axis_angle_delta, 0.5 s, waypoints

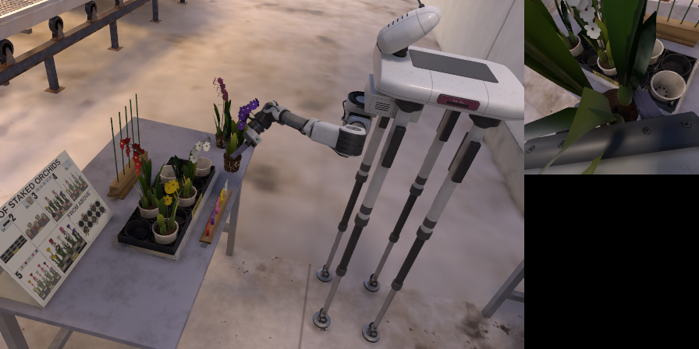R 706 247 228, 57 50 -65, 66 -75 0, 58. Base. Camera 443 1497 1107, 8 -79 -61, -97 -20 13

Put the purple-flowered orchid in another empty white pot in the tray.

position: 0.0 0.1 0.0; rotation: 0.21 -0.80 -0.56 0.2; gripper: 4.8
base: -0.2 -1.0 0.0
